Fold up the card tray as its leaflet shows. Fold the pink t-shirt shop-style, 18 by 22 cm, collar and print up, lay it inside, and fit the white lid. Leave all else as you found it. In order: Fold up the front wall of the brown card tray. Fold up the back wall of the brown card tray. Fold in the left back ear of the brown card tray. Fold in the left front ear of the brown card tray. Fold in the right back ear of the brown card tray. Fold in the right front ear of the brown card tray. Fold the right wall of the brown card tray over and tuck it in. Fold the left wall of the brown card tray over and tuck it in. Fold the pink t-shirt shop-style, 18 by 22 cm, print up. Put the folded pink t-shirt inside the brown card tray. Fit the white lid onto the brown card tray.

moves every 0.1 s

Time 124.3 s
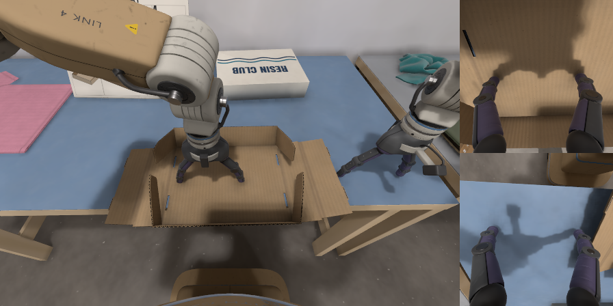C552 R585603314499600500400499498126t500426646i500574647e619511277 L487604312500600500600500502126t500575646i500426647e441509298 E500552

hold
Lt500494503
L499506498
Lt500493503
hold
R498499499 Lt500494502
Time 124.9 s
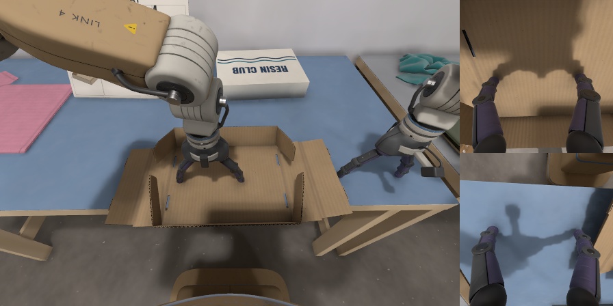C552 R585603314498600500400498498126t500426646i500574647e619511277 L488604312500600500600500502126t500575646i500426646e440509298 E500552

R496499499
R493498499
R491497499500500501500 L499507498
R491495499500500502500
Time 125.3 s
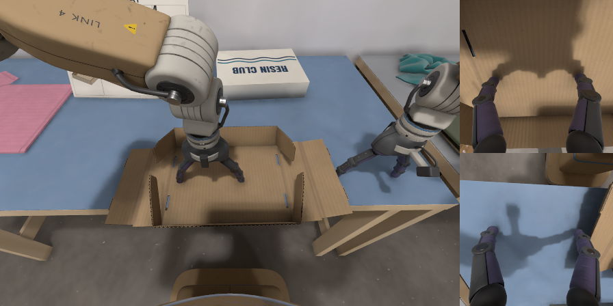C552 R583603314497600500400497498126t500426646i500574647e618511278 L488604312500600500600500502126t500575646i500426646e440509298 E500552

R492493499500500504500
R493491499500500504500
R492490499500500504500 Li500511504
R492490499500500503500i500504499
